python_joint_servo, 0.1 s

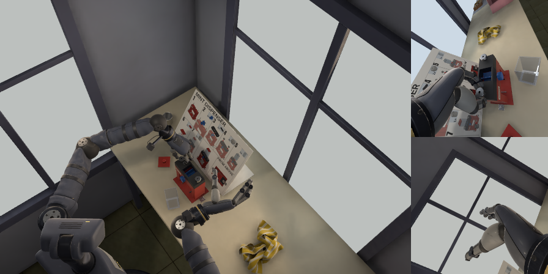R joints 139 51 -105 126 -152 85 7, 544 -202 553, 89 39 23, 40 -91 0, 96, tips 15 -12 123, 21 106 124, 4 106 125, -13 107 122, -28 104 102. L joints 88 35 -75 72 106 -74 -38, 623 134 172, -1 1 -100, -29 96 1, 27, tips 14 -26 123, 24 -68 125, 6 -68 125, -10 -41 56, -22 -41 51. Torso joints 665. Base. Camera 68 -523 1686, 40 36 -84, 67 -74 0
right.servo_j([2.428, 0.897, -1.835, 2.203, -2.655, 1.486, 0.114])
right.gripper.move(0.096)
right.move_thumb(0.015, -0.012, 0.123)
right.move_index(0.021, 0.106, 0.124)
right.move_middle(0.004, 0.106, 0.125)
right.move_ring(-0.013, 0.107, 0.122)
right.move_little(-0.028, 0.104, 0.102)
left.servo_j([1.539, 0.608, -1.310, 1.251, 1.858, -1.284, -0.665])
left.gripper.move(0.027)
left.move_thumb(0.014, -0.026, 0.123)
left.move_index(0.024, -0.068, 0.125)
left.move_middle(0.006, -0.068, 0.125)
left.move_ring(-0.010, -0.041, 0.056)
left.move_little(-0.022, -0.041, 0.051)
torso.move(0.665)
base.move(0.000, 0.000, 0.000)

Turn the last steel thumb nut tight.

right.servo_j([2.424, 0.897, -1.837, 2.208, -2.660, 1.490, 0.119])
left.servo_j([1.579, 0.702, -1.400, 1.481, 1.620, -1.102, -0.091])
left.gripper.move(0.030)
left.move_thumb(0.015, -0.024, 0.124)
left.move_index(0.024, -0.069, 0.126)
left.move_middle(0.006, -0.069, 0.125)
left.move_ring(-0.010, -0.040, 0.060)
left.move_little(-0.021, -0.039, 0.054)
torso.move(0.668)
